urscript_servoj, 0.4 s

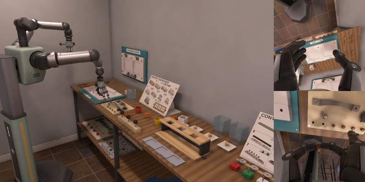R joints 98 40 -118 91 -66 6 -123, 556 -269 944, 0 1 -100, -10 -100 -1, 9, tips 0 -17 129, 23 83 143, 0 10 131, -23 89 140. L joints 139 18 -133 82 -76 49 12, 575 189 1274, -1 0 -100, 63 77 -1, 76, tips 0 48 145, 23 -46 147, 0 -46 146, -23 -46 147. Torso joints 823. Base. Camera -682 -1700 1619, 74 60 -32, 63 -78 0
servoj([1.7072, 0.6935, -2.0648, 1.5868, -1.1585, 0.0986, -2.1552]) # right
rq_move(237) # right
set_thumb([0.000, -0.017, 0.129]) # right
set_index([0.023, 0.083, 0.143]) # right
set_middle([0.000, 0.010, 0.131]) # right
set_ring([-0.023, 0.089, 0.140]) # right
servoj([2.4329, 0.3183, -2.3238, 1.4281, -1.3227, 0.8613, 0.2110]) # left
rq_move(101) # left
set_thumb([0.000, 0.048, 0.145]) # left
set_index([0.023, -0.046, 0.147]) # left
set_middle([0.000, -0.046, 0.146]) # left
set_ring([-0.023, -0.046, 0.147]) # left
set_torso([0.823])
set_base([0.000, 0.000, 0.0000])

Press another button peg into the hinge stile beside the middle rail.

servoj([1.7119, 0.7038, -2.0635, 1.6057, -1.1607, 0.0919, -2.1487]) # right
rq_move(255) # right
set_thumb([0.000, -0.013, 0.127]) # right
set_index([0.023, 0.082, 0.143]) # right
set_middle([0.000, 0.006, 0.128]) # right
set_ring([-0.023, 0.091, 0.138]) # right
servoj([2.4426, 0.3278, -2.3145, 1.4488, -1.3249, 0.8558, 0.2229]) # left
rq_move(100) # left
set_thumb([0.000, 0.048, 0.144]) # left
set_base([0.002, 0.000, 0.0008])
